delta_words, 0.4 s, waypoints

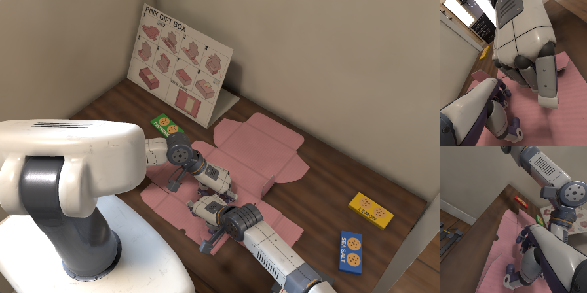R -60 1079 568, -12 98 12, -68 -17 71, 31, tips 15 15 107, 16 78 108, 6 44 74, -10 40 66, -21 39 60. L -24 1107 662, 1 100 1, -96 0 29, 31, tips 13 -16 107, 16 -79 107, 6 -44 74, -10 -40 66, -21 -39 60. Base. Camera 1866, -1 79 61, 100 1 0

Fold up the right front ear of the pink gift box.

R left 5 down 17 away 6 tipaway 0 open 1t502499499i499500500m500499500r500500499l500499500 L left 2 down 16 near 3 tipnear 1 tipleft 1 open 2t504501501i499499503m500500500r500500501l500500500 B500500500
